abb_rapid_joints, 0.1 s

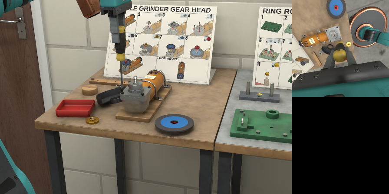R joints 36 -22 104 0 98 -108, 349 -214 257, 0 -1 -100, -95 31 0, 31. Camera -780 -347 532, 92 5 -38, 4 -100 -3
MoveAbsJ [36.5,-21.9,103.7,-0.3,97.9,-108.3], vmax, fine, tool0;
g_MoveTo 30.9;

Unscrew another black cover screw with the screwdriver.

MoveAbsJ [36.6,-21.7,103.8,0.0,98.2,-142.9], vmax, fine, tool0;
g_MoveTo 21.6;
